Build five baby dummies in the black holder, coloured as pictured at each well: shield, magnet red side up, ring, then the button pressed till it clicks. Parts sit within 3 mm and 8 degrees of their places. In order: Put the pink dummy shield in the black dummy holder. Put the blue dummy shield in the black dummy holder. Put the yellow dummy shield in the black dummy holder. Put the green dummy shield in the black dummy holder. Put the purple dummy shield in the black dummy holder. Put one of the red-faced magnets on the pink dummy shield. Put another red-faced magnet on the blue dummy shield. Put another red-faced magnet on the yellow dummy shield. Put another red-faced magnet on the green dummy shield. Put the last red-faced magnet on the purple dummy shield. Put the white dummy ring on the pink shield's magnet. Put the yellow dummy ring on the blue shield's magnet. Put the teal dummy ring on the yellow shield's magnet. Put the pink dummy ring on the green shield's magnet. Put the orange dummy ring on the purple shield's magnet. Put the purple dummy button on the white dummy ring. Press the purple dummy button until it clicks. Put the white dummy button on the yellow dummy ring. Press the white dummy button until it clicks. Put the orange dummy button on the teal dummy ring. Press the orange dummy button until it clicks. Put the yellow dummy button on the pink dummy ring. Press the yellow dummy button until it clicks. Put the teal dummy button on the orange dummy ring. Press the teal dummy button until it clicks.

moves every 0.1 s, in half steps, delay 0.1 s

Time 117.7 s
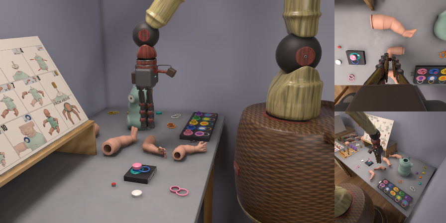C517 R480583496499600500522500598009e550436492

R560498596
R560498596
R561498594
R558498595501502498500
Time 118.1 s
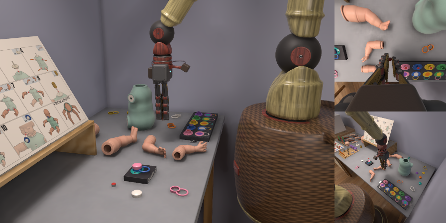C517 R493582518500600499522501598009e558433499

R559500593
R558500595
R561498594
R561498594503500499500
